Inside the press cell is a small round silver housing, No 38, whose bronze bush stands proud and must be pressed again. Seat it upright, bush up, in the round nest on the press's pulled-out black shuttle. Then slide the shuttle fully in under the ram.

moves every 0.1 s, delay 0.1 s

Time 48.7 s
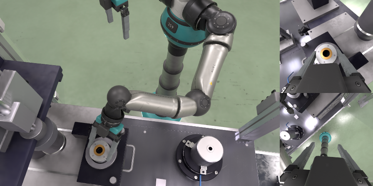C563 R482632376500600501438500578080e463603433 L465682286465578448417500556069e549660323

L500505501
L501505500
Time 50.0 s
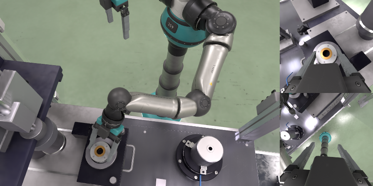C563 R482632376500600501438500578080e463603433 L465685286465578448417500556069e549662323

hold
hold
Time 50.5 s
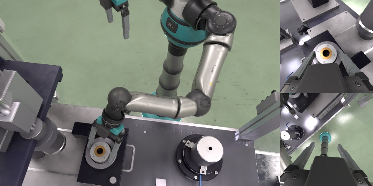C563 R483632376500600501438500578080e463603433 L465685286465578448417500556080e549662323

L502484501
L509476501500499500500
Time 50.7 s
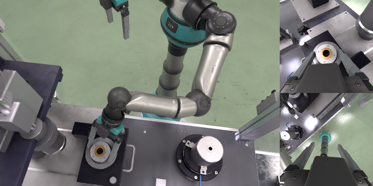C563 R482632376500600501438500578080e463603433 L465684286465578448417500556080e549661323

L520473499500498500460
L537483497501495500460
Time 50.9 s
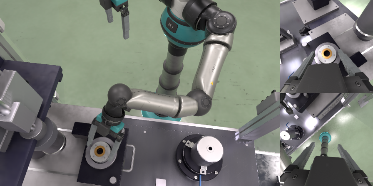C563 R482632376500600501438500578080e463603433 L466679287465578448417500556080e550659322

L551496494501493500460
L556506494501491499460
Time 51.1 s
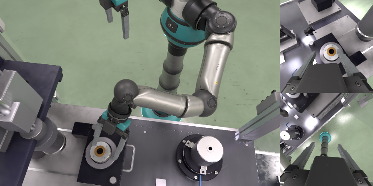C563 R482632376500600501438500578080e463603433 L474674286467578447415500553070e555657320

L554512494501490499460
L544524495501491499460e537511500
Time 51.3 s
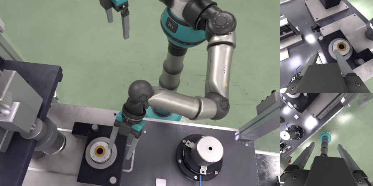C563 R483632376500600501438500578080e463603433 L486676285470578445412500548052e565658318

L534534495501492499460
L520538496501494499466
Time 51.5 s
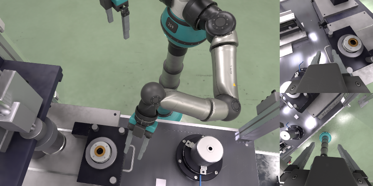C563 R483632376500600501438500578080e463603433 L496680284474579444409500542034e573660318

L508536497501496500500
L502531498500498500500
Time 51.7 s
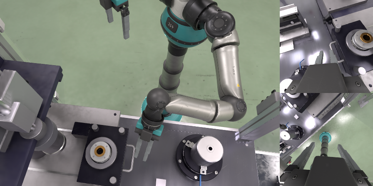C563 R483632376500600501438500578080e463603433 L501689283477579444407500537016e579663319

L500525499
L499518500
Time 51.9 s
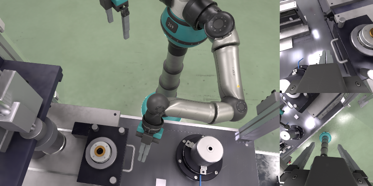C563 R482632376500600501438500578080e463603433 L501696283478580444407500536000e580665320

L499511500
L500505500
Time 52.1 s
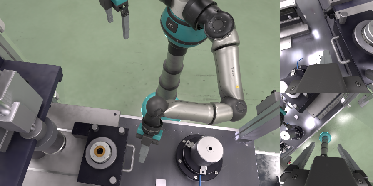C563 R483632376500600501438500578080e463603433 L501700283478580443407500536000e580666321

L500501500
L500500500
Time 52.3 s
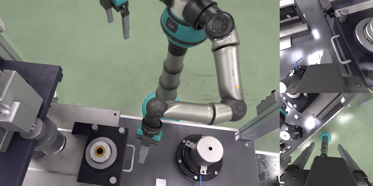C563 R482632376500600501438500578080e463603433 L501701283478580444407500536000e581667321

hold
L499500500
L495500500
L489500501500500499500
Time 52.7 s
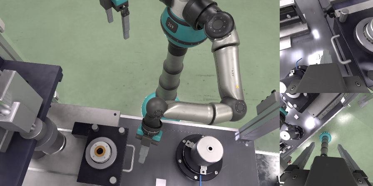C563 R483632376500600501438500578080e463603433 L501701283478580444407500536000e580667321

L483500502501500499500
L476500503
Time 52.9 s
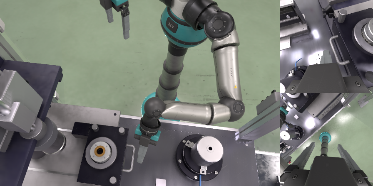C563 R483632376500600501438500578080e463603433 L499701283478580443407500536000e578667321

L470500504
L458501505
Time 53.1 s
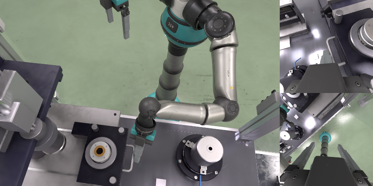C563 R483632376500600501438500578080e463603433 L496701283480580444406501535000e573668321

L452501506
L453501506
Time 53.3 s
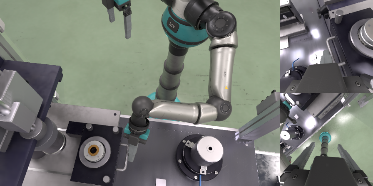C563 R484632376500600500438499578080e463603433 L489701284480580444406501535000e566669321

L457502505
L461502505
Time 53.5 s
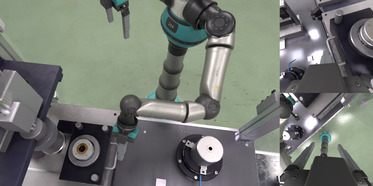C563 R482632376500600500438500578080e463603433 L479701285480580444406501535000e557669323

L464501505
L468501505e473490508
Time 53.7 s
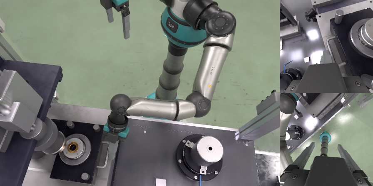C563 R483632376500600501438500578080e463603433 L471701286480580444406501535000e549668325

L474501504
L482501503
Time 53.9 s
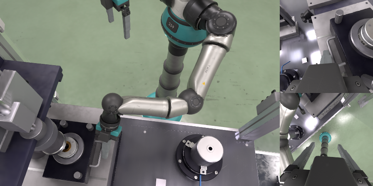C563 R483632376500600501438500578080e463603433 L465701286480580444406501535000e543666327

L489501502
L493501502
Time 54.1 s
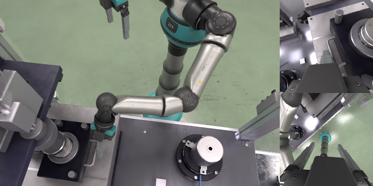C563 R482632376500600501438500578080e463603433 L461701287479580444406500535000e540665328

L494501502
L493501502
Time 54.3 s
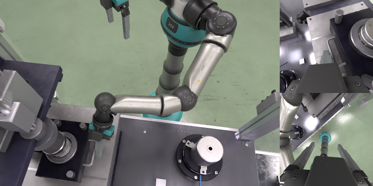C563 R483632376500600501438500578080e463603433 L460701287479580443406500535000e539664329

L491501502e495495501
L491500502e495492500
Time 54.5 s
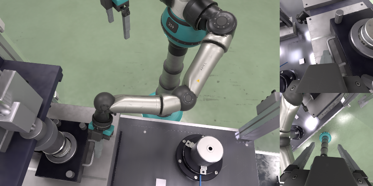C563 R483632376500600501438500578080e463603433 L460701287479580443406500535000e538664329

hold
hold
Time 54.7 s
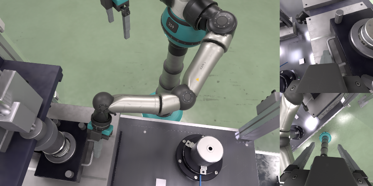C563 R483632376500600501438500578080e463603433 L459701287480580443406501535000e537663329

hold
hold
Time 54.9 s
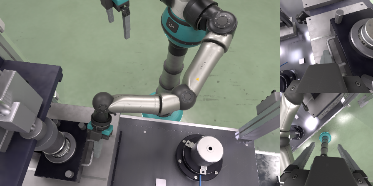C563 R483632376500600501438500578080e463603433 L459701287480580443406501535000e537662329

L498499503500501501540
L504497504500501501540
L515492508500501501540
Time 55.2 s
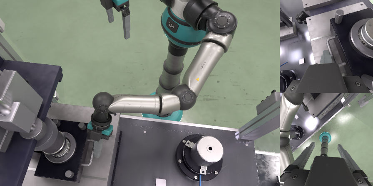C563 R483632376500600501438500578080e463603433 L459701287480580443406501535000e538662328

L522486515500501501540
L528480521500500500540
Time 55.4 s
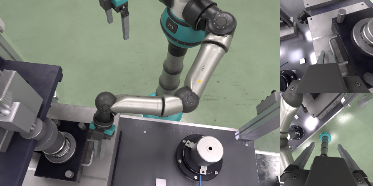C563 R482632376500600501438500578080e463603433 L462700288479580444406500535017e542663327

L528477525501500500540
L525474529501500500540e519481488
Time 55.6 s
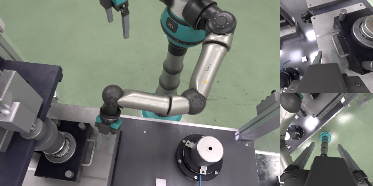C563 R483632376500600500438500578080e463603433 L468696293478580443407500536035e547662324

L521472532500500500536e513471489
L518476529e508475493
